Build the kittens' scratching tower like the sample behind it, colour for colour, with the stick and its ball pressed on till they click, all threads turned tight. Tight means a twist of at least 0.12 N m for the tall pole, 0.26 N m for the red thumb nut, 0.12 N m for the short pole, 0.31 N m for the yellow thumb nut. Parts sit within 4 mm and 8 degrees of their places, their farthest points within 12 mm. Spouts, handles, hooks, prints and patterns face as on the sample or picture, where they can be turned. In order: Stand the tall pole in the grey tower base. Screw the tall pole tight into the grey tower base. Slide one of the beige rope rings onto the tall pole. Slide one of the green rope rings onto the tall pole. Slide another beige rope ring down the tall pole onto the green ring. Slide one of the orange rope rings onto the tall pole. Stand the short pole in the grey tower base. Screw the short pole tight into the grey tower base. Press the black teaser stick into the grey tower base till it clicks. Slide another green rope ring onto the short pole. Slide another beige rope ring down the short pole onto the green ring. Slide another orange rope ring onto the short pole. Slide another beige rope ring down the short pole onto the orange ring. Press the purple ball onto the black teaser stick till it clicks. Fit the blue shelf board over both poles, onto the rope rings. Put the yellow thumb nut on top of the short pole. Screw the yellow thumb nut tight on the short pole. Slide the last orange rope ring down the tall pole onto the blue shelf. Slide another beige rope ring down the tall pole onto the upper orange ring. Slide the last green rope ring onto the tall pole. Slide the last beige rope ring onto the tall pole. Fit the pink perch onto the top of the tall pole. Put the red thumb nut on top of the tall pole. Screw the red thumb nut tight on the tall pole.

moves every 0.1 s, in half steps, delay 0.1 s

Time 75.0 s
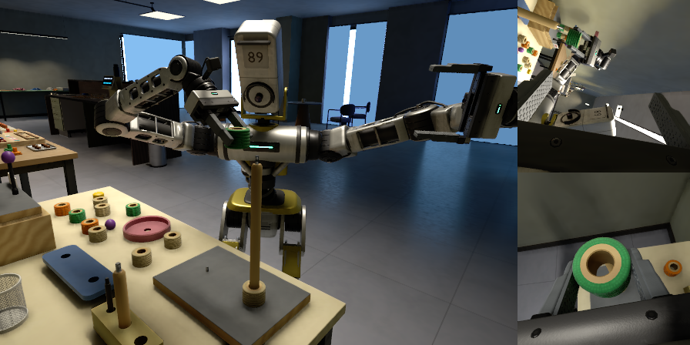C515 R491527417560564453439500421054e400523472 L575504400401498512500401486110e610521461

R545510467e538490474
R527522479e520502484
R513534491498498499500e503514492
R503550499
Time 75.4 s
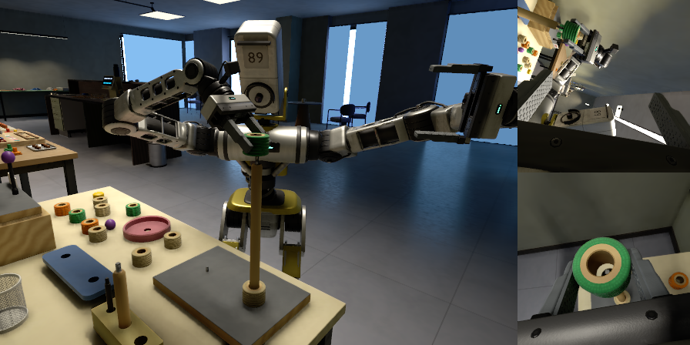C515 R500530410560564453439500421054e407522466 L575504400401498512500401486110e610521461

R500562500500500500500
R500580500
R500596500
R498606499
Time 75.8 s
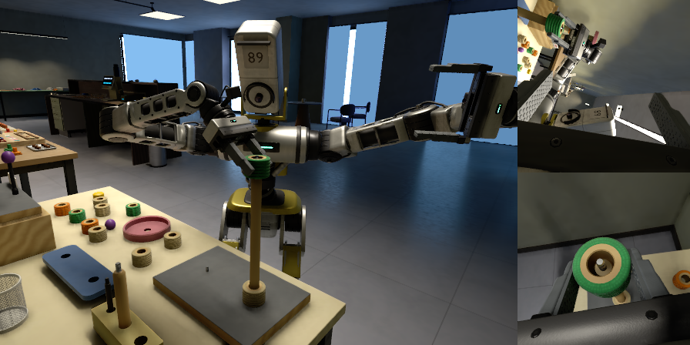C515 R501543410561564453439500421054e405528466 L575504400401498512500401486110e610521461

R498608499
R499608502e487544501
R499610502
R500610500
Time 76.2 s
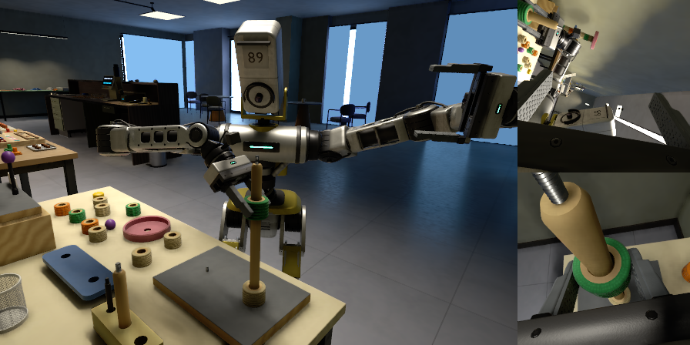C515 R501567410561564453439500421054e402538465 L575504400401498512500401486110e610521461

R500610500
R500608500
R500606500e504556500
R500594500e507546500
